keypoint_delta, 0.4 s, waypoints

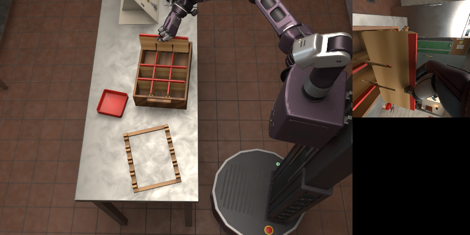R -109 1167 890, -74 67 -4, 0 -5 -100, 0, tips 13 34 104, 20 45 105, 5 44 105, -8 36 47, -18 35 43. Base. Camera 1370, -3 91 42, 100 4 0

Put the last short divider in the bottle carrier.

R499555500500499500500500500t504533479i495479488m499482489r500499500l501499501 B500500500
